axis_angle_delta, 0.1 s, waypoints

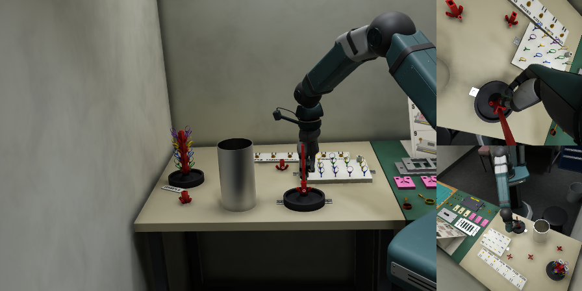R 601 -47 67, -35 52 -78, 39 -68 -62, 4, tips 15 33 124, 16 61 125, 6 43 74. Base. Camera -373 868 653, 79 -51 -34, -57 -82 -8

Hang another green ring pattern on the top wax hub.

position: 0.4 -0.4 0.8; rotation: -0.53 -0.77 -0.35 0.5; gripper: 0.5; thumb: 0.0 -0.1 0.0; index: 0.0 0.0 0.0; middle: 0.0 0.0 0.0
base: 0.0 0.0 0.0
